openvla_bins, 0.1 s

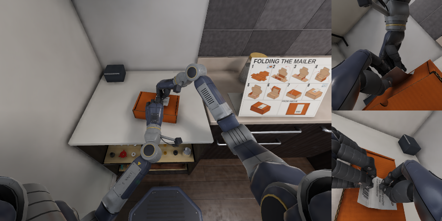R -23 -61 653, -19 65 73, -86 -47 19, 0, tips 15 50 121, 24 51 126, 3 46 124, -12 48 121, -28 49 109. L -32 -26 605, -1 -37 93, -6 93 37, 1, tips 16 -43 122, 23 -57 126, 6 -60 125, -11 -50 120, -27 -55 110. Base. Camera 554, 0 -63 -78

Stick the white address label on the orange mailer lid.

128 128 128 128 128 128 0 127 121 131 129 132 130 127 132 129 128 129 128 128 130 128 128 128 128 128 128 128 54 128 134 129 128 126 128 127 127 128 128 125 128 128 124 128 128 128 128
